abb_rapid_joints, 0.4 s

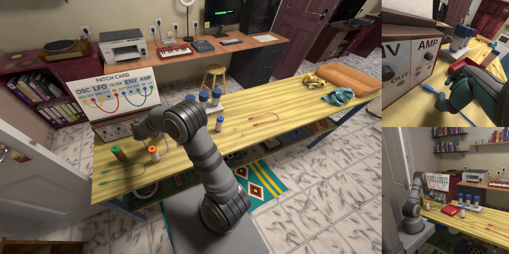R joints -16 36 14 104 -68 55 162, 528 105 39, 40 8 -91, 21 -98 0, 11, tips 14 23 91, 15 56 92, 6 36 62. Torso joints 521. Base. Camera 11 131 668, 59 -24 -77, -37 -93 0
MoveAbsJ [-16.1,35.7,13.9,103.9,-68.5,55.0,162.2], vmax, fine, tool0;
g_MoveTo 11.0;
Set_thumb [14.4,22.7,90.8];
Set_index [14.5,56.4,91.5];
Set_middle [5.5,36.2,62.0];
Set_torso [521.1];
Set_base [0.0,0.0,0.0];

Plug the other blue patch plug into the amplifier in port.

MoveAbsJ [-15.4,40.3,14.0,99.6,-70.0,54.9,162.2], vmax, fine, tool0;
g_MoveTo 11.2;
Set_thumb [14.5,22.4,90.8];
Set_index [14.1,55.7,91.4];
Set_middle [5.5,36.3,62.1];
Set_base [0.1,0.0,0.0];
